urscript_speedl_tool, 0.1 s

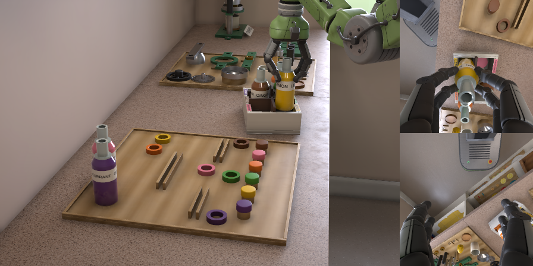R 480 371 1456, 0 100 0, -76 0 -65, 126, tips 18 -74 147, 18 74 147, -18 74 147, -18 -74 147. L 214 446 1376, -1 100 -1, -100 -1 1, 27, tips 19 22 147, 18 -22 146, -18 -21 146, -18 21 146. Base. Camera 591, 0 40 92, 100 0 0

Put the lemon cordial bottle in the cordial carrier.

speedl(in_tool([0.000, 0.000, 0.000, 0.00, 0.00, 0.00]), a=5) # right
rq_move(0) # right
set_thumb([0.000, 0.000, 0.000]) # right
set_index([0.000, 0.000, 0.000]) # right
set_middle([0.000, 0.000, 0.000]) # right
set_ring([0.000, 0.000, 0.000]) # right
speedl(in_tool([-0.008, -0.002, 0.097, 0.00, 0.00, 0.00]), a=5) # left
rq_move(229) # left
set_thumb([0.000, 0.000, 0.000]) # left
set_index([0.000, 0.000, 0.000]) # left
set_middle([0.000, 0.000, 0.000]) # left
set_ring([0.000, 0.000, 0.000]) # left
set_base([0.000, 0.000, 0.00])
